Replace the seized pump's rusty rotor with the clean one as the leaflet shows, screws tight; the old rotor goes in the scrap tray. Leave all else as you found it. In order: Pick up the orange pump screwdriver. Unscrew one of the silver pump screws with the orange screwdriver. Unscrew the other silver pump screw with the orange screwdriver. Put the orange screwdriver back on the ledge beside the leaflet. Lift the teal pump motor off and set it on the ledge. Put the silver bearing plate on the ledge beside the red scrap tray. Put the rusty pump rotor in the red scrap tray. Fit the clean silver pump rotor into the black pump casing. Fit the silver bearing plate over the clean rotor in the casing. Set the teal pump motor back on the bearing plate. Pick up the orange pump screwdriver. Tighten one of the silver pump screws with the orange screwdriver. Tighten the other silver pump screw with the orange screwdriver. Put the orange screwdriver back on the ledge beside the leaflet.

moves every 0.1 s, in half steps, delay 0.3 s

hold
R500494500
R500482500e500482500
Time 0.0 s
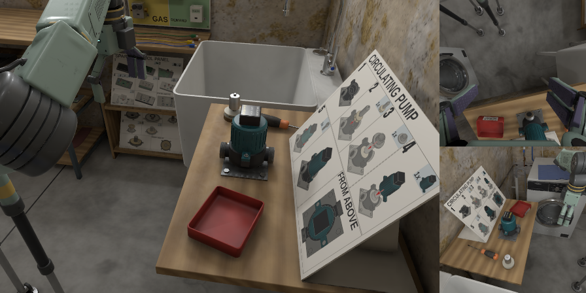C537 R446584413500600500539500592120e444554328

R500468500e500466500
R500462500e501460498
R500472500e501472498
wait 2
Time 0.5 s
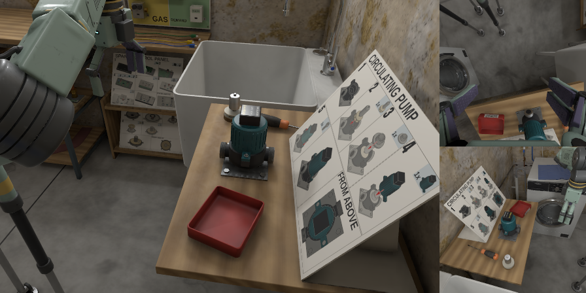C537 R446579413500600500539500592120e443548328

hold
hold
hold
hold
B503505500
B508513500
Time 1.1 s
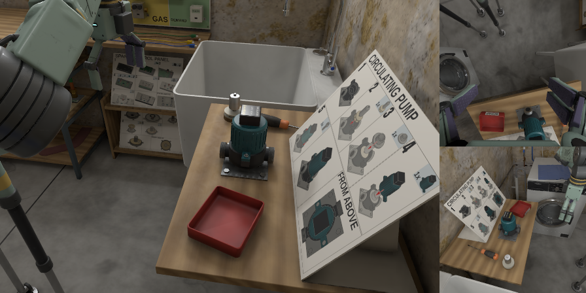C537 R446577413500600500539500592120e444547328

B513522500
B516529500
B519535500
B521538499
B523540499
B523540500
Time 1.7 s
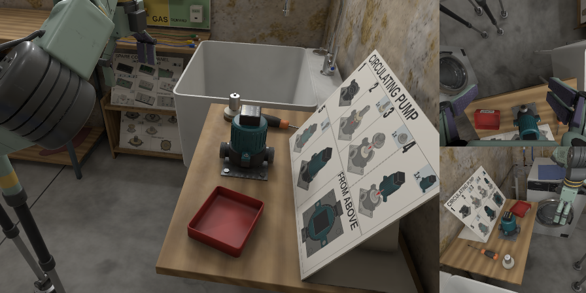C537 R457577421500600500540500592120e454547336

B522538500
B520534500
B517528500
B513522500
B507514500
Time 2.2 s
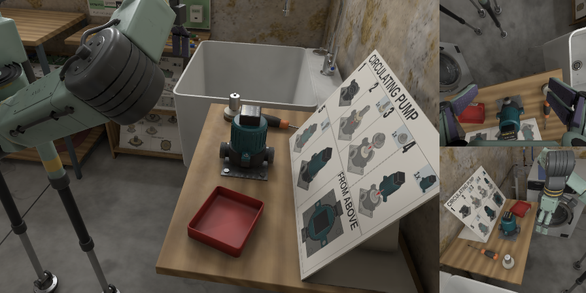C537 R474577433500600500540500592120e472547349

hold
hold
hold
hold
hold
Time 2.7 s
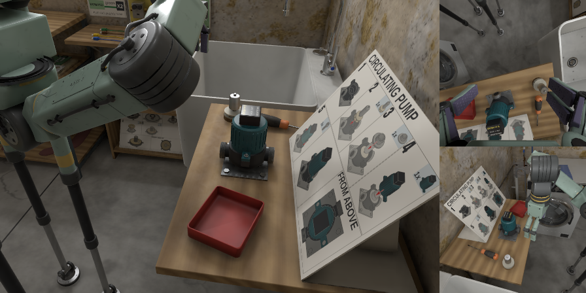C537 R482577439500600500540500592120e478547354

hold
hold
hold
R524498509498500496460
R550500517496500492460
R568520523495500491460
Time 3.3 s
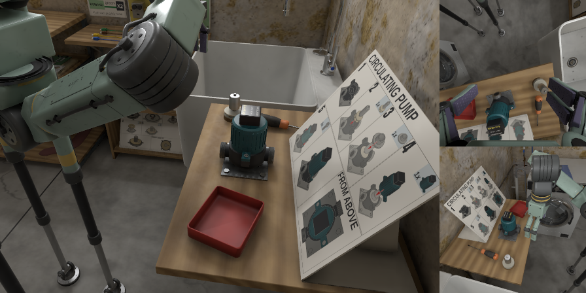C537 R481577439500600500540500592120e478547354

R577544525496498489460
R580560525496498486460
R580564525495498483460
R578562524492498481465
R581558523492498478500
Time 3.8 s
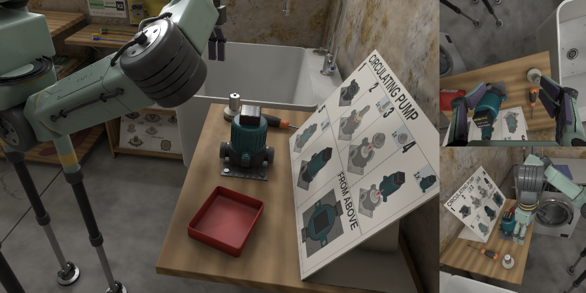C537 R498584444508600496539500592089e482549360

R587552526490498471500
R587546528489498466500
R583548528491498470500
R575552521493498477500
R555550511496498486500
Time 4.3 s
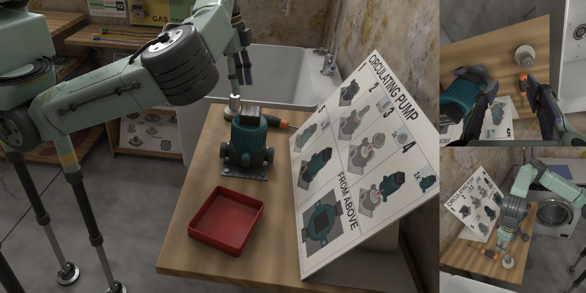C537 R522600451531594487538501592054e486551370

R533542503499498492500
R514524498
hold
R500500500
hold
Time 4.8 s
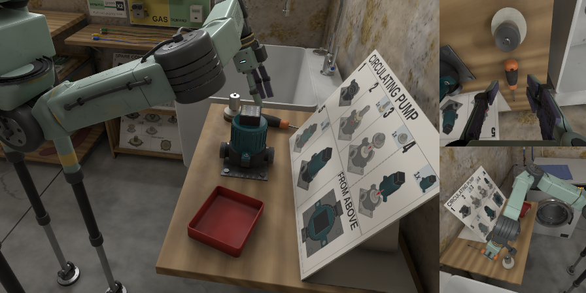C537 R532610453539591484537500593054e489555374

hold
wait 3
R508524493500494500496
R514548488500488500500
R518556487499490502500
R519548489
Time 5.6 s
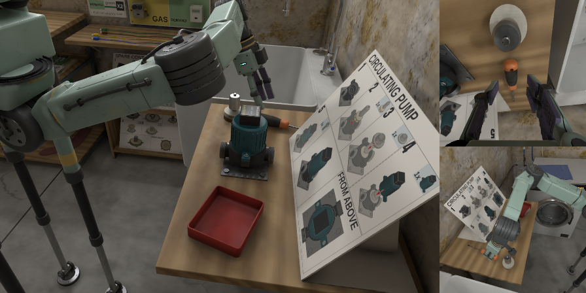C537 R533613452540591486534500594052e489556373

R515534494500498500500
R510524497
R506512499
hold
hold
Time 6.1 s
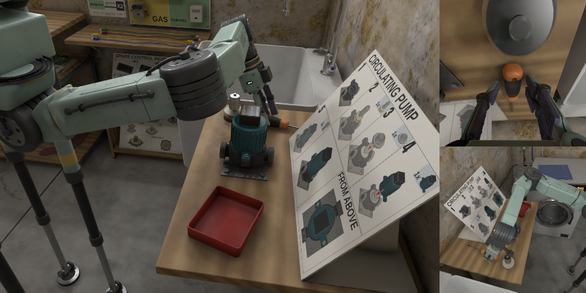C537 R537623450540591487531500595050e491561371

R498500499500500500475
hold
hold
hold
hold
hold
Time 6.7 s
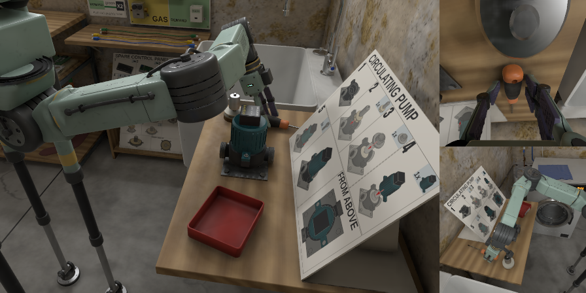C537 R537623450540591487531500595040e491562371

hold
hold
hold
hold
R498470512502512504500
